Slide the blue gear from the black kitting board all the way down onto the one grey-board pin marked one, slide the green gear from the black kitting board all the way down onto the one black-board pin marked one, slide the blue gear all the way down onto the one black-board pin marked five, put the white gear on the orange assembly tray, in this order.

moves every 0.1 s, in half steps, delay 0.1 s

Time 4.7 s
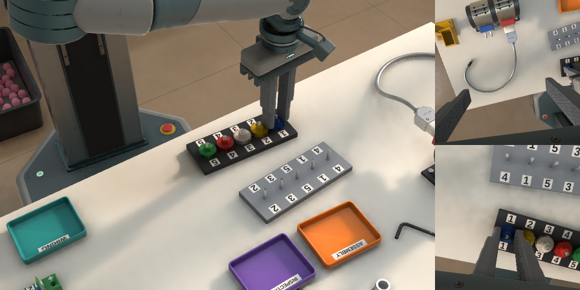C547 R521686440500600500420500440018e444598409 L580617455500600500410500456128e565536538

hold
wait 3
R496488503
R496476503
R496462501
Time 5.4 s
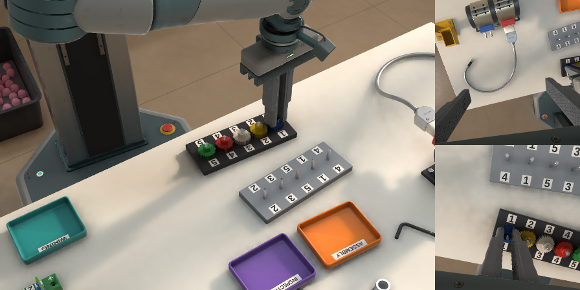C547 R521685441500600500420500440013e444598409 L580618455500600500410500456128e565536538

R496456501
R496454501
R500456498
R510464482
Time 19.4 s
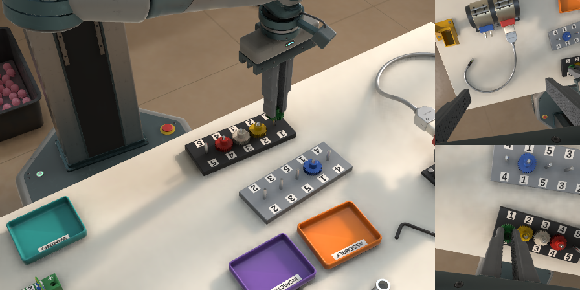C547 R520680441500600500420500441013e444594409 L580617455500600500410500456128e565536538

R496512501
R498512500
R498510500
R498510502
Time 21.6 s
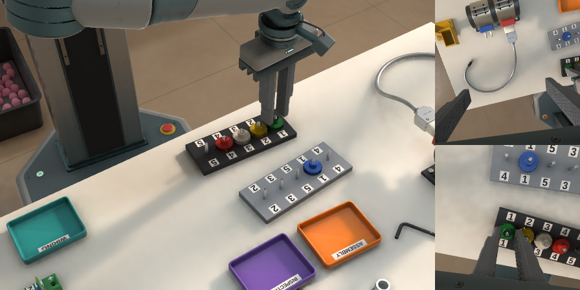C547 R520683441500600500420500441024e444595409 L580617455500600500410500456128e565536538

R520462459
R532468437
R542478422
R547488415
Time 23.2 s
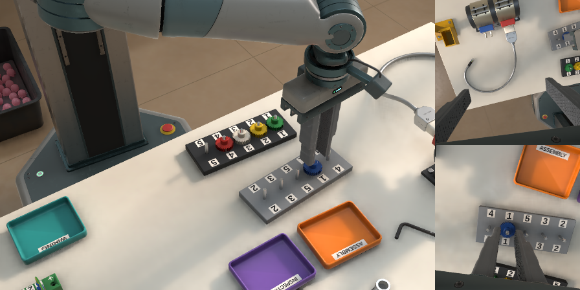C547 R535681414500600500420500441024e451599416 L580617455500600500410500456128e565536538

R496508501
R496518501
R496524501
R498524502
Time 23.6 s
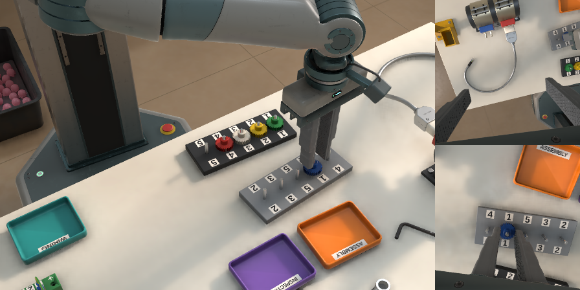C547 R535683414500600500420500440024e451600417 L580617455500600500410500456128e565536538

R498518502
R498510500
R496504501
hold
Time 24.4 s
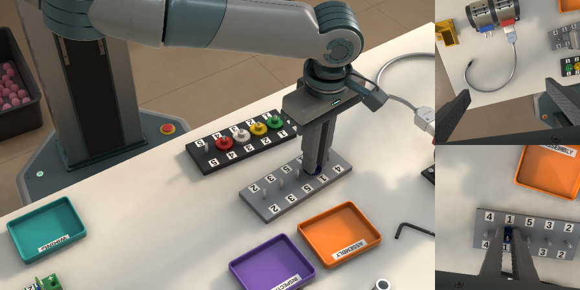C547 R535686414500600500420499441013e451603417 L580617455500600500410500456128e565536538

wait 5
R496498503
hold
hold
hold
R496486503
R496476503
R498462502
R498456502
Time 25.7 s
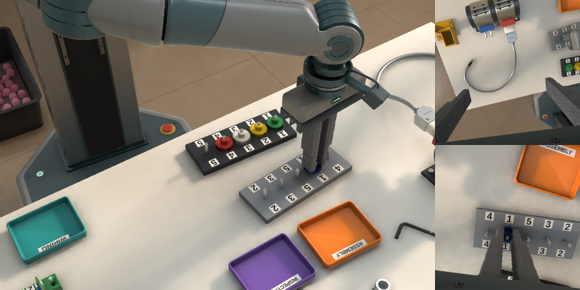C547 R535685414500600500420499441013e451602417 L580617455500600500410500456128e565536538

R498454500
R492456501
R476466503
R457474508
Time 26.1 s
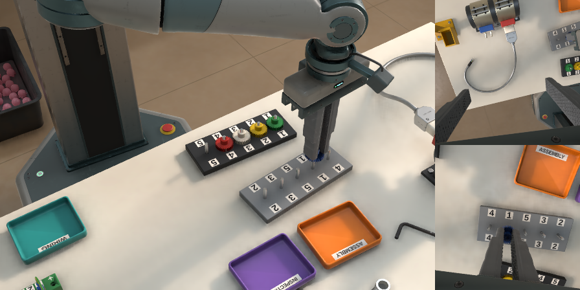C547 R535677414500600500420500440013e451597416 L580617455500600500410500456128e565536538

R433484515
R412488518
R396492523502500500500
R388496524
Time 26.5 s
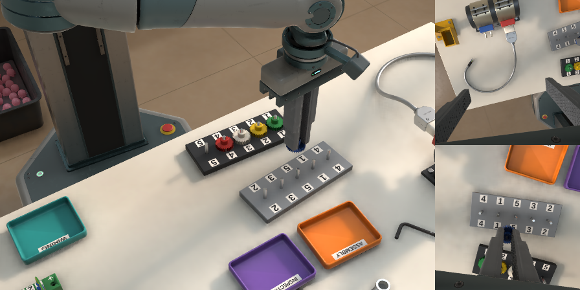C547 R525674416500600499420500440013e441593406 L580617455500600500410500456128e565536538

R386500524e421484442
R388502524e427482452
R394506523e432486459
R404510521e436498464
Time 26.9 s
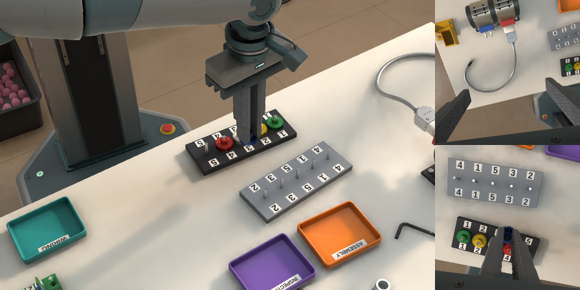C547 R506674420501600499420500441013e426589395 L580617455500600500410500456128e566535538

R424514517
R445518514
R469518508
R484516504
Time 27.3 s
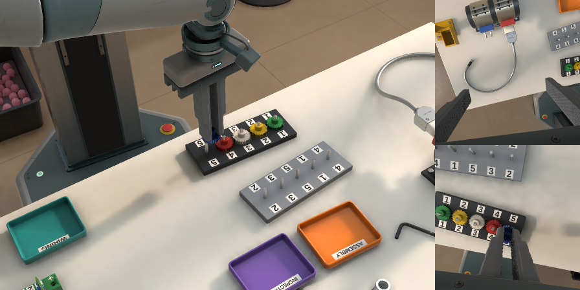C547 R491676423501600500420500440013e416588389 L580617455500600500410500456128e566536539

hold
hold
hold
hold
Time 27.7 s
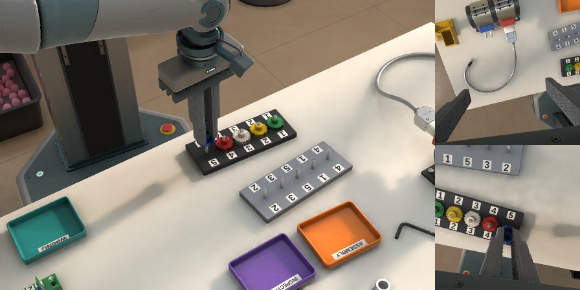C547 R490679424500600500420500441013e415590389 L580617455500600500410500456128e566536538

R498502500
R498508500
R498510500
R498512500
R498510500
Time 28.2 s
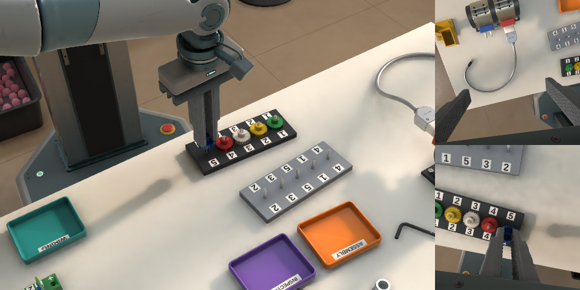C547 R490680423500600500420500441013e415591389 L580617455500600500410500456128e566536538

R498512502
R498512502
R498512500
R498510500
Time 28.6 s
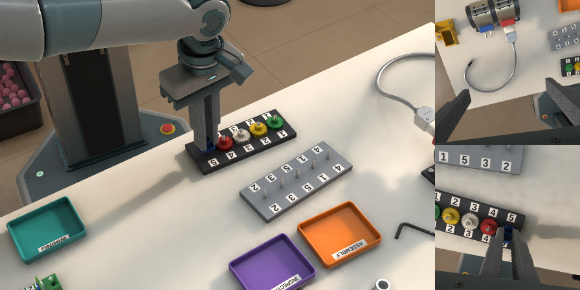C547 R490683424500600500420500441013e415592389 L580617455500600500410500456128e566536538

R498510500
R498510500
R498512500
R498512502
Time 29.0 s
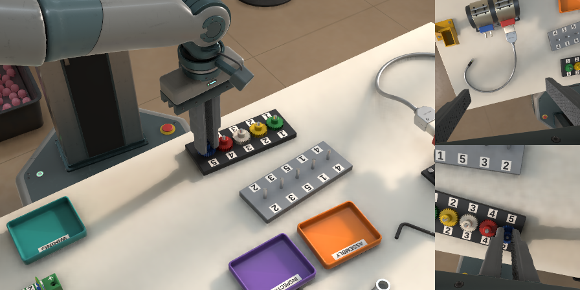C547 R490685423500600500420500441013e416594389 L580617455500600500410500456128e566536538

R498510502
hold
R496502501
hold
hold
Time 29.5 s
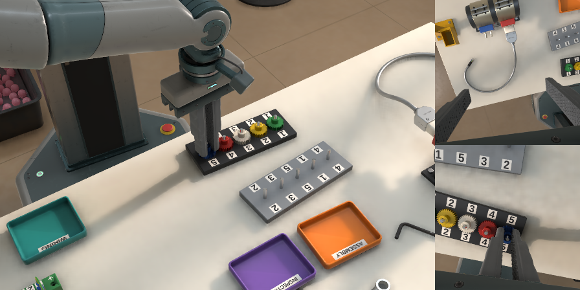C547 R490686423500600500420500441013e416595389 L580617455500600500410500456128e566536538

R498498500
hold
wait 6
R498498500500500500511
hold
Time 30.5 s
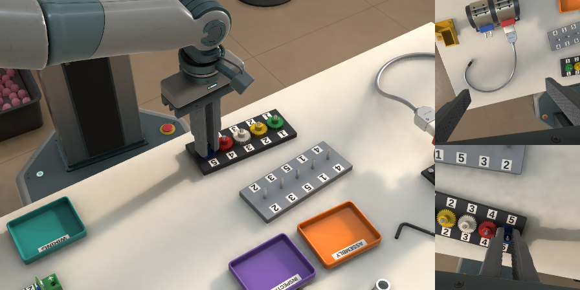C547 R490686423500600500420500441014e416595389 L580617455500600500410500456128e566536538

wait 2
R496496503
R496490503
R496482503
R498472500
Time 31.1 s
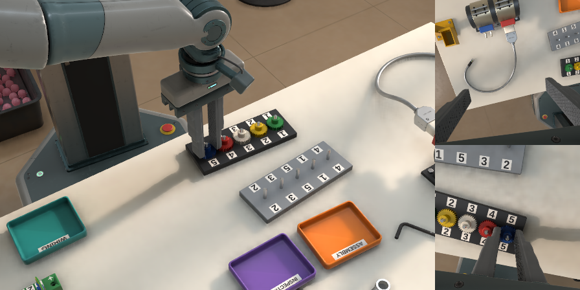C547 R490686424500600500420500441024e416595389 L580617455500600500410500456128e566536538

R500464502498500498500
R513454506491500493500
R529452516484500488500
R555460531480500485500
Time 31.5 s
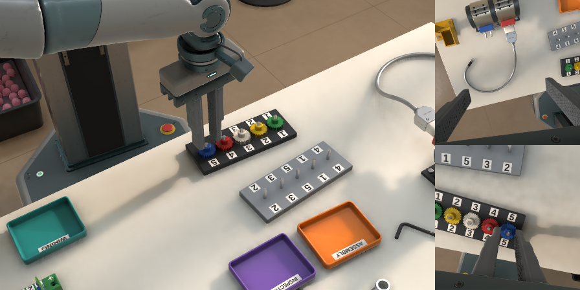C547 R491680424501600498420500441024e416591389 L580617455500600500410500456128e566536538

R572478540477500483500
R570502539477500483500
R550520527480500485500
R524524513486500490500
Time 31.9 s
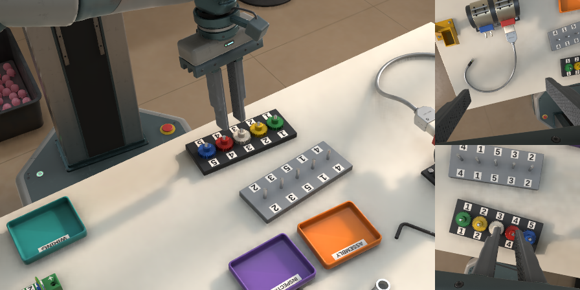C547 R502676430511598485420500441024e426586395 L580617455500600500410500456128e566536538

R507518505
hold
hold
hold
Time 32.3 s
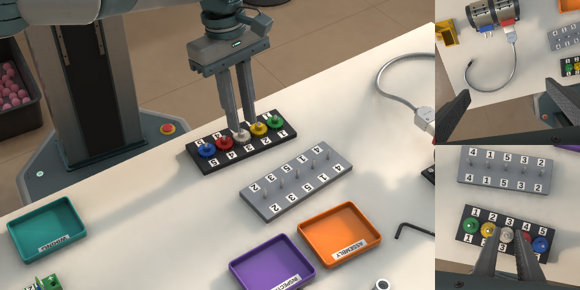C547 R506680431515597479420500441024e430588398 L580617455500600500410500456128e565536538

R498500502
R498508500
R498518500
R498526500
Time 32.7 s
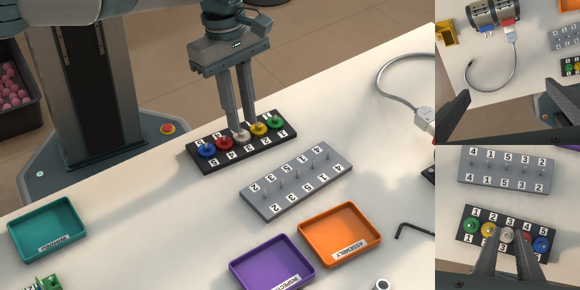C547 R506680431515597479420500441024e430588398 L580617455500600500410500456128e566536538

R500526500
R498520500
R498512500
hold
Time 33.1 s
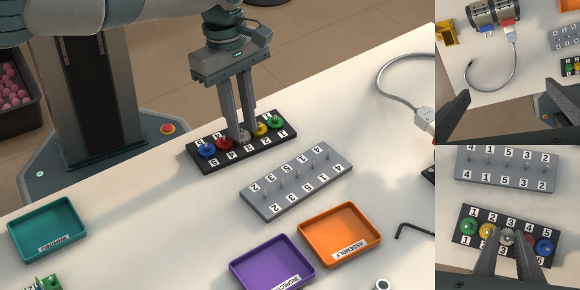C547 R506685431515597479420500441024e431592398 L580617455500600500410500456128e566536538

hold
hold
R498498500500500498476
hold
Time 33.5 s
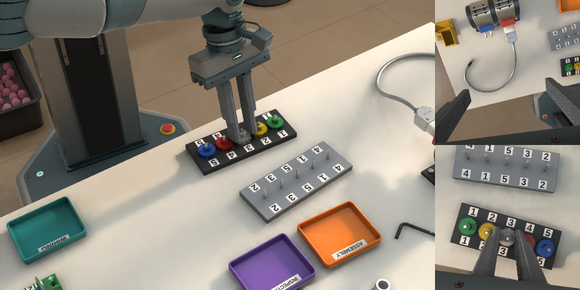C547 R506686431515597479420500441024e431592398 L580617455500600500410500456128e566536538

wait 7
R498498498
hold
hold
hold
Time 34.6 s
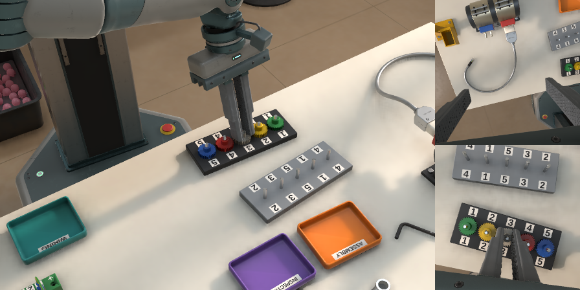C547 R506686431516597479420500441013e430592398 L580617455500600500410500456128e566536538

hold
R498488500
R498476500
R498464500
R496458503
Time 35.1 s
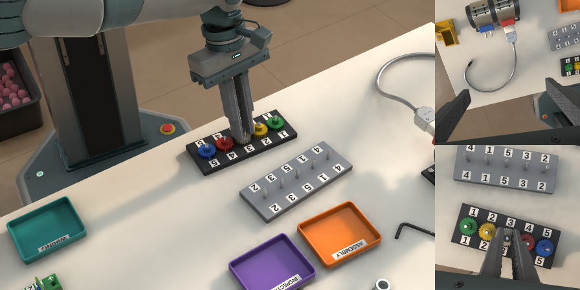C547 R506684431516596479420500441013e430591398 L580618455500600500410500456128e566536538

R496456503
R500456500
R510462484
R524470466
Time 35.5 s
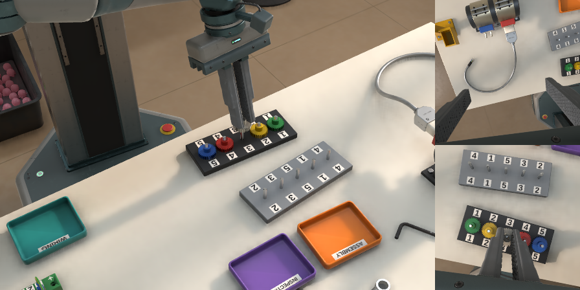C547 R506677431516596479420500441013e429586398 L580617455500600500410500456128e566536538

R540478442
R552486424
R562492411
R565496404
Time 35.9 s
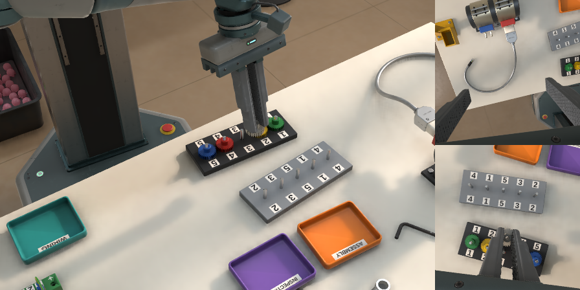C547 R513673422515597480420500441013e429585398 L580617455500600500410500456128e566536538

R567500402
R567504402
R569508402498500498500
R567512404
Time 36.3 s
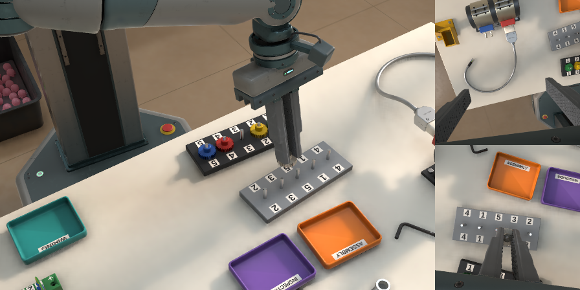C547 R525673404515597480420500441013e433589400 L580617455500600500410500456128e566536538

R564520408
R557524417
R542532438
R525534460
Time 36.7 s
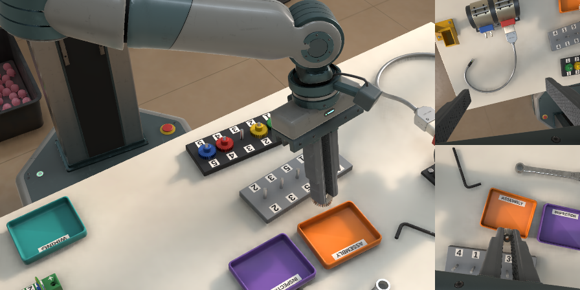C547 R537676387515597480420500441013e443597408 L580618455500600500410500456128e565536539

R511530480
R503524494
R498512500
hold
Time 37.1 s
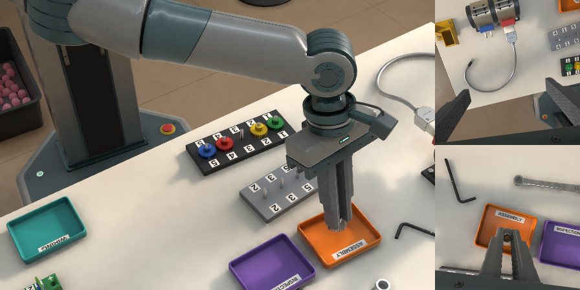C547 R541682382515597479420500441013e448602414 L580617455500600500410500456128e565536539

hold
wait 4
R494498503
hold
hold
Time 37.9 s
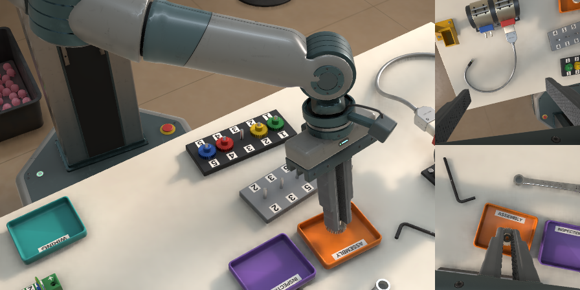C547 R541683382515597479420500441013e448603414 L580617455500600500410500456128e565536539

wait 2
R496498503
R496504503502500502500
R496508503505500503500
R495510505507500505500
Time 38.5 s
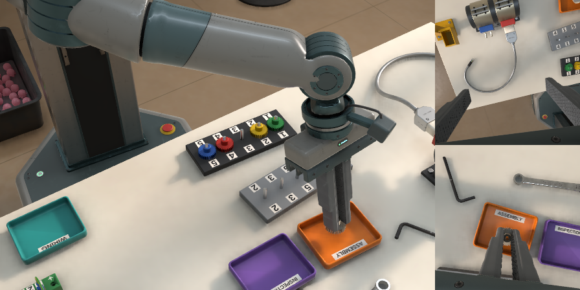C547 R541683382515597479420500441013e448603414 L580617455500600500410500456128e565536538

R495508505
R495508505505500503500
R494506501505500503500
R494508503505500503500
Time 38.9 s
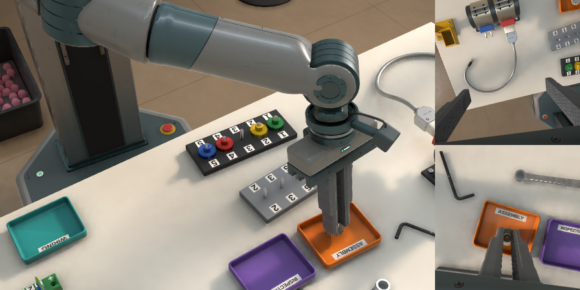C547 R541686382513598483420500441013e451605417 L580618455500600500410500456128e565536538

R495508505505500503500
R495508505e521524533
R494506503
hold
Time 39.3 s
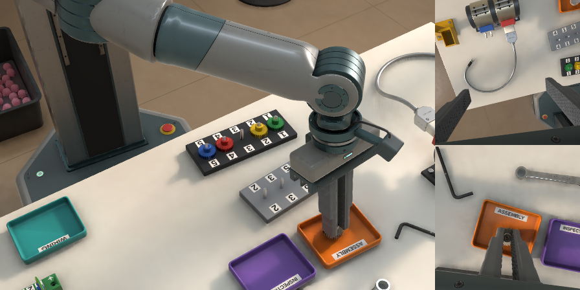C547 R541687382510598486420500440013e455608423 L580617455500600500410500456128e565536538

R494496503
R494496503
hold
hold
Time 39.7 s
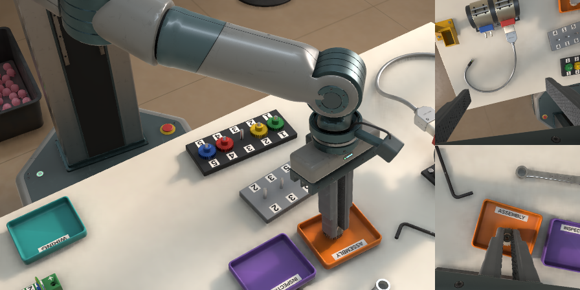C547 R541688382510598486420500441013e455609423 L580617455500600500410500456128e565536538

hold
hold
R494498501500500500517
hold
hold
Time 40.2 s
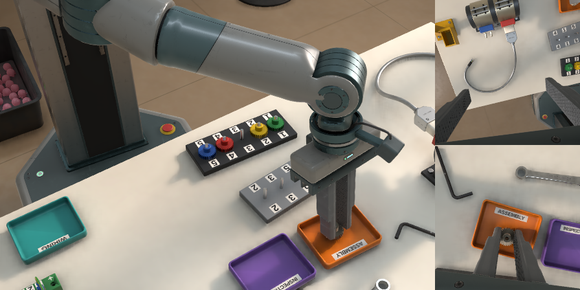C547 R541688382510599486420500441030e455609423 L580617455500600500410500456128e565536538

hold
R492496503
R492490503
R494480503
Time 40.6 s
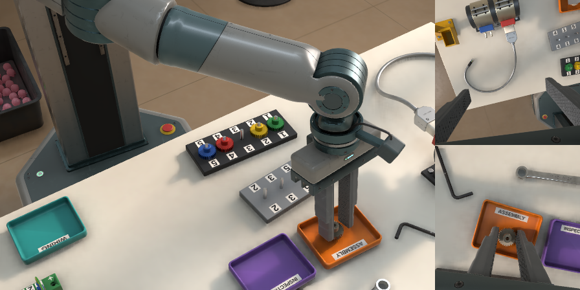C547 R541688382510599486420500441030e456609424 L580617455500600500410500456128e565536538

R497464505
R497446505
R491430507
R481416511
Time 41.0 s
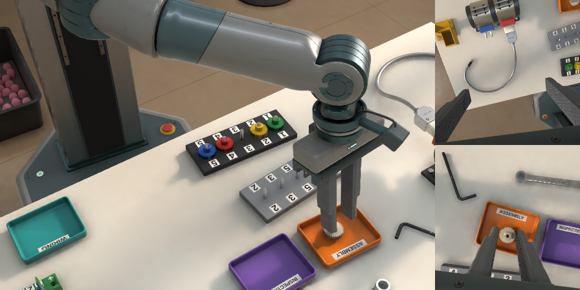C547 R541681382510598486420500441030e455606422 L580617455500600500410500456128e565536538

R472416514
R464422519
R466438519
R472456518e474484473
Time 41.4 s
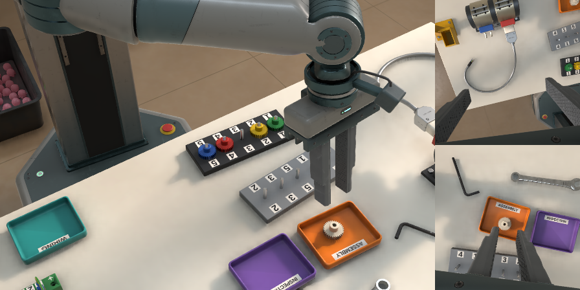C547 R537667385510598485420500441030e447597412 L580617455500600500410500456128e565536538

R482474513
hold
hold
hold
